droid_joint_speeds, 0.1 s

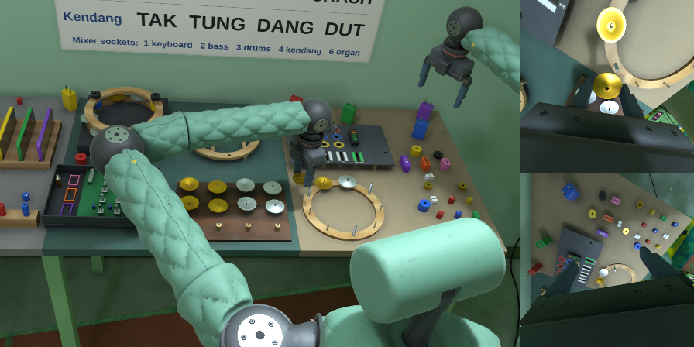R joints 109 30 -93 73 -77 100 -94, 922 -172 281, 0 0 -100, -68 -73 0, 110. L joints 99 45 -96 110 96 -88 6, 733 169 73, 0 0 -100, -85 -53 0, 47. Torso joints 516. Base. Camera -487 271 1166, 74 1 -67, 10 -99 10

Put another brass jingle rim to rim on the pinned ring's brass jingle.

[0.00, 0.00, 0.00, 0.01, 0.00, 0.00, 0.01, 0.00, -0.03, -0.41, -0.01, -0.44, 0.04, 0.03, -0.05, 0.60, 0.002, 0.000, 0.000, 0.00]
